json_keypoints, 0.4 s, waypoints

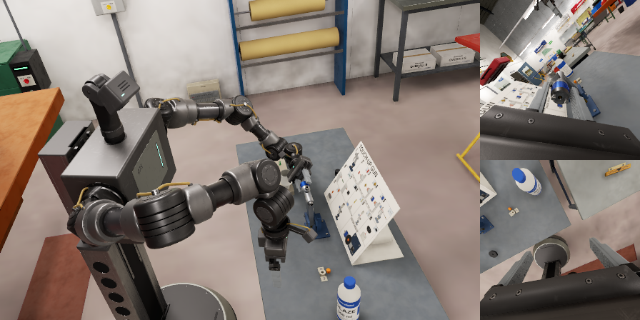R 553 -258 1075, 0 0 -100, 0 -100 0, 110. L 584 264 879, 27 -96 0, -53 -15 -83, 40. Base. Camera 681 -961 1967, -21 77 -61, 98 17 -12
{"right": {"points": [553.0, -258.1, 1194.8, 553.0, -193.1, 1074.9, 553.0, -323.1, 1074.8]}, "left": {"points": [551.0, 379.7, 878.5, 567.6, 259.7, 853.8, 599.6, 268.8, 903.6]}, "base": [0.0, 0.0, 0.000]}

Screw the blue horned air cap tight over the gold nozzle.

{"left": {"points": [551.0, 379.8, 878.0, 558.1, 257.0, 864.8, 609.4, 271.7, 892.0]}}
